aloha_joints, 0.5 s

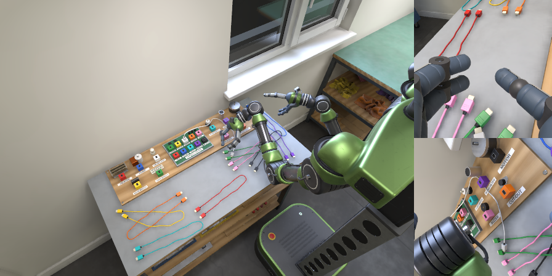R joints -7 -3 136 40 -49 143, 563 -74 1024, 69 38 -62, -44 -46 -77, 126, tips 0 -75 145, 12 74 146, -12 74 146. L joints -20 25 85 116 102 -10, 548 244 926, -43 80 -42, 90 36 -23, 24, tips 0 21 145, 12 -20 146, -12 -20 147. Torso joints 537. Base. Camera -45 747 1995, 51 -33 -79, -56 -83 -2
[-0.344, 0.437, 1.484, 2.026, 1.775, -0.182, 0.19, 0.000, 0.021, 0.145, 0.012, -0.020, 0.146, -0.012, -0.020, 0.147, -0.116, -0.045, 2.369, 0.698, -0.861, 2.496, 1.00, 0.000, -0.075, 0.145, 0.012, 0.074, 0.146, -0.012, 0.074, 0.146, 0.537, 0.000, 0.000, 0.000]

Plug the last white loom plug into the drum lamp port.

[-0.340, 0.434, 1.489, 2.029, 1.773, -0.184, 0.19, 0.000, 0.020, 0.145, 0.012, -0.021, 0.147, -0.012, -0.020, 0.147, -0.125, -0.044, 2.370, 0.686, -0.859, 2.502, 1.00, 0.000, -0.075, 0.145, 0.012, 0.074, 0.146, -0.012, 0.074, 0.147, 0.537, 0.001, -0.039, 0.000]
